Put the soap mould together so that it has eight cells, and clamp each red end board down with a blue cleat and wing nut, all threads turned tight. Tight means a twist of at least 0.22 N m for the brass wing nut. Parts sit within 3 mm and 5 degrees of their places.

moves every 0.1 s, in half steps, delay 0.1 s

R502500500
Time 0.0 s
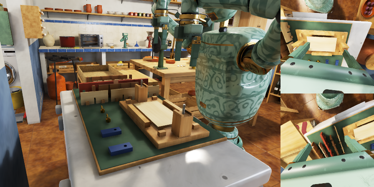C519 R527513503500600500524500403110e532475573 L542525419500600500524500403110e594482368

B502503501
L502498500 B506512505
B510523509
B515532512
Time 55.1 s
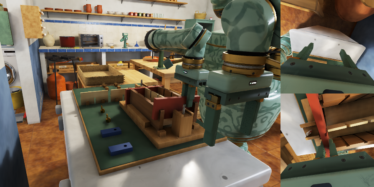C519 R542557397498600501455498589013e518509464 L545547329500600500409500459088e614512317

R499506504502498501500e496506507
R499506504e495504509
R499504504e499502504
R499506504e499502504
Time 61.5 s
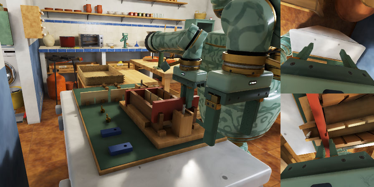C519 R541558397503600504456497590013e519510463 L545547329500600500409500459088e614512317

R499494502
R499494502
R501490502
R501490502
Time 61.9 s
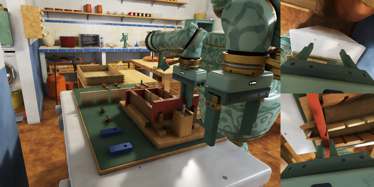C519 R541557397504600505455497590013e519509463 L545547329500600500409500459088e614512317

R499490502
hold
hold
hold
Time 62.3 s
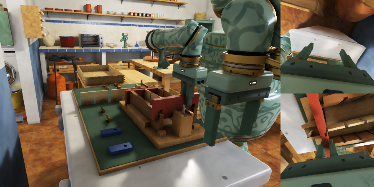C519 R541555397504600505455497589013e519508463 L545547329500600500409500459088e614512317

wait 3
R501498502500500500500
hold
R501500502
hold
R500498500500498500500
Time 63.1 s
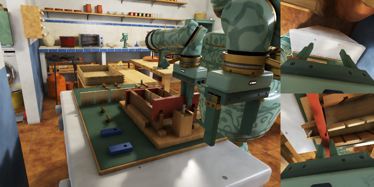C519 R541555397504600505455498589013e519508463 L545547329500600500409500459088e614512317

R500498500
hold
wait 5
R502494501
R501490502
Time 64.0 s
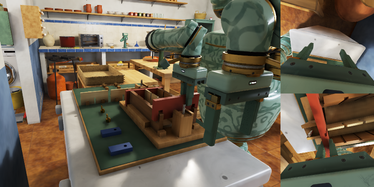C519 R541555397504600505454498589013e519508463 L545547329500600500409500459088e614512317

R501488502
R500488500
R500486500
R500484500
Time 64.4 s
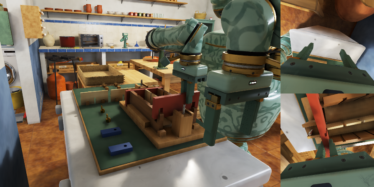C519 R541553397505600505454498589013e519506463 L545547329500600500409500459088e614512317

R500480500
R501480502
R501482502
R502484501498500499500
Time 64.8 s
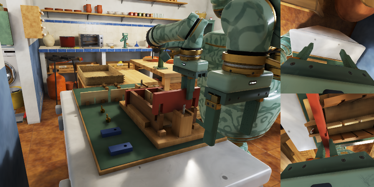C519 R541549397504600505454498589013e520504463 L545547329500600500409500459088e614512317

hold
hold
R499498502
hold
hold
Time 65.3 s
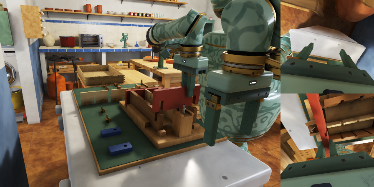C519 R541548397505600504454499589013e520503463 L545547329500600500409500459088e614512317

hold
hold
hold
R501498498
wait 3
R501500502498500499500
R503502503498502499500
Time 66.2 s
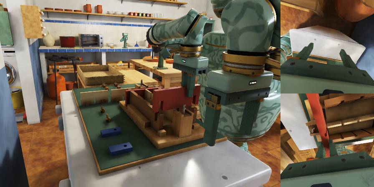C519 R541548396505600504454499589013e520503463 L545547329500600500409500459088e614512317

R505502504500504500500
R505502504500506500500
hold
R503500503500504500500
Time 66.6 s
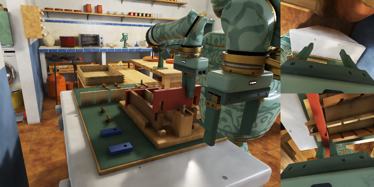C519 R542548397505600503457499590013e519504464 L545547329500600500409500459088e614512317

hold
hold
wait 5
R499500502
R499502502
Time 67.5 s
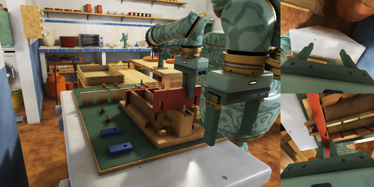C519 R542549397505600503458499591013e519505464 L545547329500600500409500459088e614512317

R499506502
R501508502
R502506501
R500506500
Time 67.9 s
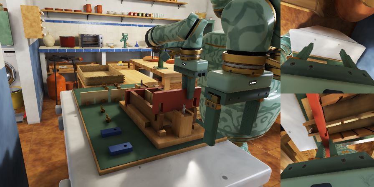C519 R542550397506600503458499591013e519506464 L545547329500600500409500459088e614512317

hold
hold
hold
R502502501
R502506501
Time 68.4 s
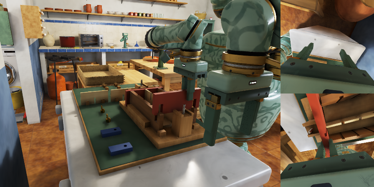C519 R542551397505600503458499591013e518506464 L545547329500600500409500459088e614512317

R500510500
R499510502
R500508500
R498508499
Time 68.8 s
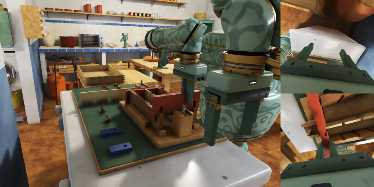C519 R542554397505600503458499591013e518508464 L545547329500600500409500459088e614512317

R496508499
R496508499
R500508500
R502506501
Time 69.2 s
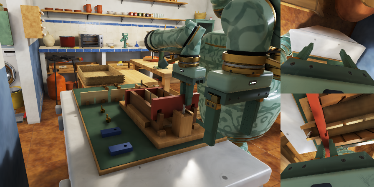C519 R541556397505600503458499591013e518509464 L545547329500600500409500459088e614512317

hold
R500500500
hold
hold
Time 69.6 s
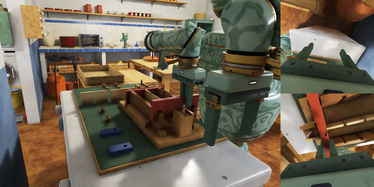C519 R541557397505600503458499591013e518509464 L545547329500600500409500459088e614512317

hold
R501502502
R501504502
R501508502
R502510501500502500500
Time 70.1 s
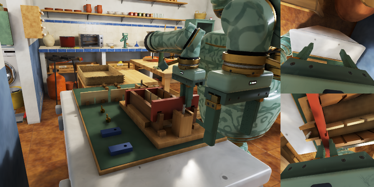C519 R541557397505600503458499591013e518510464 L545547329500600500409500459088e614512317

R502510501
R502508501500500500500
hold
R500502500
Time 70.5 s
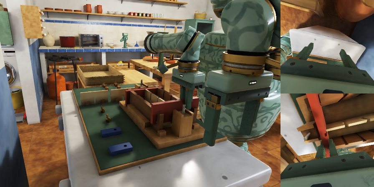C519 R541560397506600503459499591013e518512464 L545547329500600500409500459088e614512317

hold
R501498502
hold
hold
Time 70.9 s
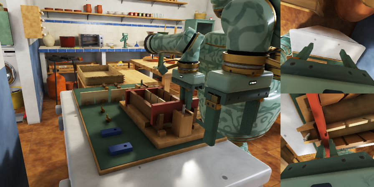C519 R541560397506600503459499591013e517512464 L545547329500600500409500459088e614512317

R500506500
R500512500
R502514499
R502512499
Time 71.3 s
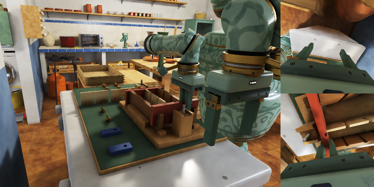C519 R541562397506600503459499591013e517513464 L545547329500600500409500459088e614512317

hold
R502500501
hold
hold
R502502501
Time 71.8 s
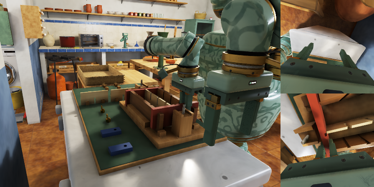C519 R541563397506600503459499591013e517514464 L545547329500600500409500459088e614512317

R502508501
R502510501
R500508500
hold
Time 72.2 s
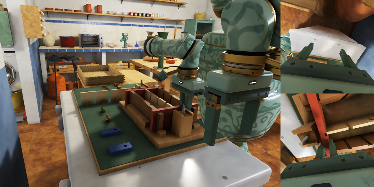C519 R541565397505600503459499591013e517515464 L545547329500600500409500459088e614512317

hold
R502498501
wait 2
R502502501
R502506501
R500508500
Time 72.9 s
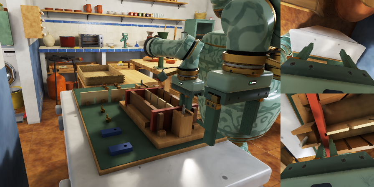C519 R541566397506600503459499591013e517515464 L545547329500600500409500459088e614512317

R500506500
hold
hold
hold
R502502501501500498519
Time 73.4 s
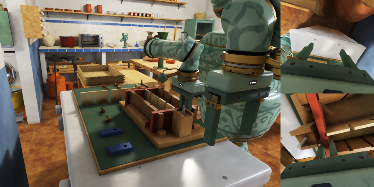C519 R541567397505600503459499591013e517516464 L545547329500600500409500459088e614512317

hold
hold
hold
R501488502
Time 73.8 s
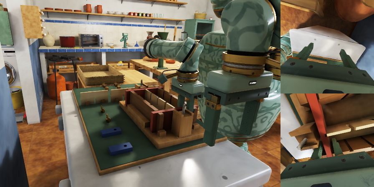C519 R541567397506600503459499591032e517516464 L545547329500600500409500459088e614512317

R499472502
R498446501
R496416505
R489404518
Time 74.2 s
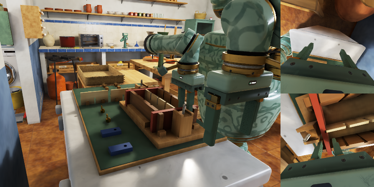C519 R541556397506600503459500591032e518509464 L545547329500600500409500459088e614512317

R475406537499500502500
R459422557
R447444576499500502500
R439466589e464482590
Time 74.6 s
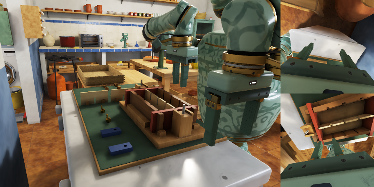C519 R533538409505600502459500591032e513497477 L545547329500600500409500459088e614512317

R436484594501500502500e466498592
R433494595501500502500e471500602
R433500595499500502500
R433504597
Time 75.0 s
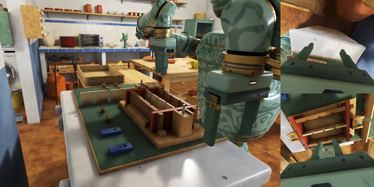C519 R518536430503600501459500591032e507497499 L545546329500600500409500459088e614512317

R433508597501500502500
R431510595
R433516595501500502500
R436526594501500504500
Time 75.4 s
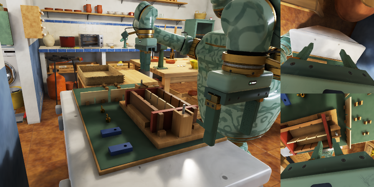C519 R504538451502600501459500591032e507498521 L545547329500600500409500459088e614512317

R436538592
R444552580499500502500
R457566565
R471570544
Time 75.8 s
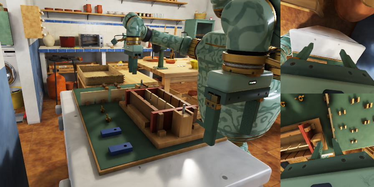C519 R491550469500600500459500591032e510505537 L545546330500600500409500459088e614512317

R485562523
R496548507
R499534502
R500520500
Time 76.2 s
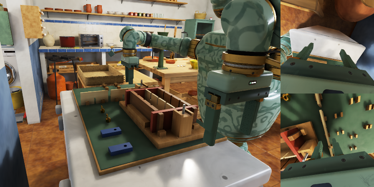C519 R489561471500600500459500591032e510511540 L545547329500600500409500459088e614512317

hold
R502500501499500502500
hold
hold
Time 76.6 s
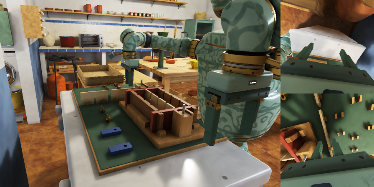C519 R489562472499600500459499591032e510511540 L545547329500600500409500459088e614512317

hold
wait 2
R502510501
R502524501500502500500
R500534500
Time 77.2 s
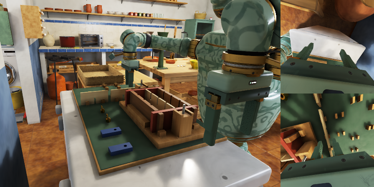C519 R489564472499600500460499592032e510513540 L545547329500600500409500459088e614512317

R500540500
R502534501
R502522501
R500510500
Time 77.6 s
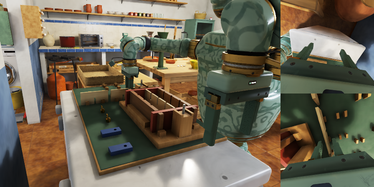C519 R489572472499600500460499592032e510517540 L545547329500600500409500459088e614512317

hold
hold
R502498501
R502498501500500500468
hold
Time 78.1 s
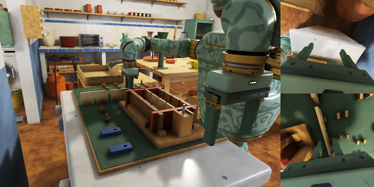C519 R489572471499600500460499592032e510517540 L545547329500600500409500459088e614512317

hold
hold
R502496501
R500478500
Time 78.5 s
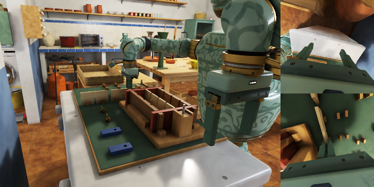C519 R489572471499600500460499592005e510517540 L545547329500600500409500459088e614512317

R500456500
R503424497
R507398491
R517390476
